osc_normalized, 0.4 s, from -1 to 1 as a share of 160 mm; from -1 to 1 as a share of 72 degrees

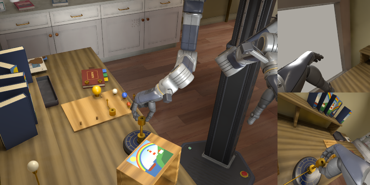R 494 -187 149, 10 -6 -99, 36 -93 9, 21, tips 14 28 124, 24 65 125, 5 62 125, -10 43 56, -22 42 51. L 582 242 388, 52 -5 -85, -58 -76 -31, 96, tips 15 12 123, 21 -106 124, 4 -106 125, -13 -107 122, -28 -104 102. Base. Camera 1170 270 847, -67 -47 -58, -58 82 1

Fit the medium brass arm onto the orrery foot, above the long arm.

[0.001, 0.001, -0.116, 0.000, 0.000, 0.000, 0.87, 0.000, 0.000, 0.000, 0.000, 0.000, 0.000, 0.000, 0.000, 0.000, 0.000, 0.000, 0.000, 0.000, 0.000, 0.000, 0.000, 0.000, 0.000, 0.000, 0.000, 0.000, -1.00, 0.000, 0.000, 0.000, 0.000, 0.000, 0.000, 0.000, 0.000, 0.000, 0.000, 0.000, 0.000, 0.000, 0.000, 0.000, 0.000, 0.000, 0.000]
